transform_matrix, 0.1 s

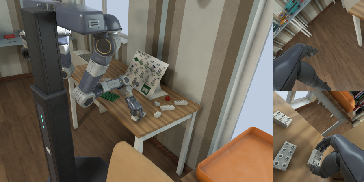R 311 -200 33, 0 0 -100, -1 -100 0, 42, tips 15 19 124, 24 76 125, 6 76 125, -10 41 57, -22 41 52. L 1 500 266, 0 -1 -100, -17 -99 1, 96, tips 15 12 123, 21 -106 124, 4 -106 125, -13 -107 122, -28 -104 102. Base. Camera -473 -898 765, 66 59 -46, 69 -72 6
right matrix: 1.000 -0.008 0.002 0.311 -0.008 -1.000 -0.001 -0.200 0.002 0.001 -1.000 0.033; gripper: 0.042; thumb: 0.015 0.019 0.124; index: 0.024 0.076 0.125; middle: 0.006 0.076 0.125; ring: -0.010 0.041 0.057; little: -0.022 0.041 0.052
left matrix: 0.986 -0.169 0.003 0.001 -0.169 -0.986 -0.008 0.500 0.004 0.007 -1.000 0.266; gripper: 0.096; thumb: 0.015 0.012 0.123; index: 0.021 -0.106 0.124; middle: 0.004 -0.106 0.125; ring: -0.013 -0.107 0.122; little: -0.028 -0.104 0.102
base: 0.000 0.000 0.000

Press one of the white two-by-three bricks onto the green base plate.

right matrix: 0.994 0.110 0.002 0.311 0.110 -0.994 -0.002 -0.199 0.002 0.002 -1.000 0.078; gripper: 0.027; thumb: 0.017 0.041 0.119; index: 0.022 0.063 0.123; middle: 0.006 0.064 0.122; ring: -0.010 0.042 0.057; little: -0.021 0.041 0.052
